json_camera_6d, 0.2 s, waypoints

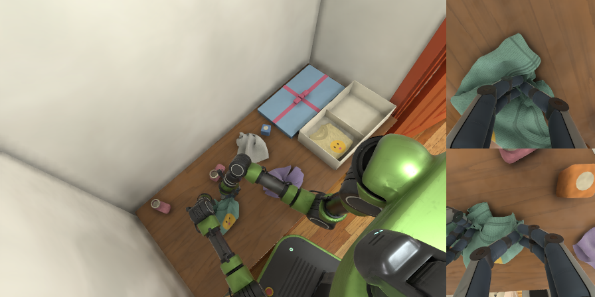R 38 207 1229, 12 45 88, 79 -58 19, 0, tips 0 -9 145, 12 3 147, -12 3 146. L -57 295 1251, 16 51 85, -15 -84 53, 0, tips 0 8 146, 12 -4 147, -12 -6 147. Base. Camera 1257, -15 -43 -89
{"right": {"position": [0.038, 0.207, 1.229], "rotation": [-0.599, -0.676, 0.429, 0.791, -0.582, 0.187], "gripper": 0.000, "thumb": [0.000, -0.009, 0.145], "index": [0.012, 0.003, 0.147], "middle": [-0.012, 0.003, 0.146]}, "left": {"position": [-0.057, 0.295, 1.251], "rotation": [-0.976, 0.212, 0.054, -0.153, -0.836, 0.527], "gripper": 0.000, "thumb": [0.000, 0.008, 0.146], "index": [0.012, -0.004, 0.147], "middle": [-0.012, -0.006, 0.147]}, "base": [0.000, 0.000, 0.000]}

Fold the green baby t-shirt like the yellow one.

{"right": {"position": [0.038, 0.207, 1.229], "rotation": [-0.599, -0.676, 0.429, 0.791, -0.582, 0.187], "gripper": 0.000, "thumb": [0.000, 0.014, 0.132], "index": [0.012, -0.015, 0.137], "middle": [-0.012, -0.014, 0.137]}, "left": {"position": [-0.058, 0.295, 1.245], "rotation": [-0.976, 0.210, 0.058, -0.151, -0.844, 0.514], "gripper": 0.000, "thumb": [0.000, -0.018, 0.131], "index": [0.012, 0.015, 0.137], "middle": [-0.012, 0.013, 0.137]}, "base": [0.000, 0.000, 0.000]}
